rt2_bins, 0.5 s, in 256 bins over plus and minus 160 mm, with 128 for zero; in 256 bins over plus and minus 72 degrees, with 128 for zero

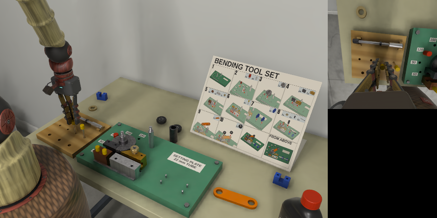R 337 305 88, 0 0 -100, 39 -92 0, 14. Base. Camera -3 -655 754, 53 65 -55, 76 -65 -3

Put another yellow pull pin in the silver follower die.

0 128 127 171 128 128 128 255 128 128 128
